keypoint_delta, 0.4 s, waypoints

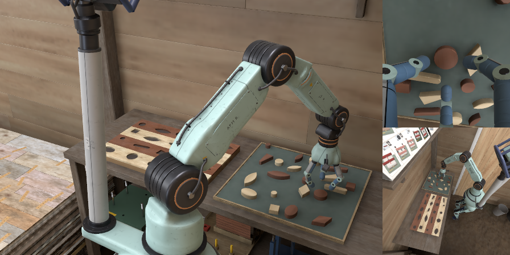R 411 832 1134, 0 100 1, -68 0 73, 53, tips 0 -35 147, 30 17 147, -30 17 147. Base. Camera 904, -1 48 88, 100 3 0

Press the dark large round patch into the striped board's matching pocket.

R500543500503500497497500503t500500500i500500500m500500500
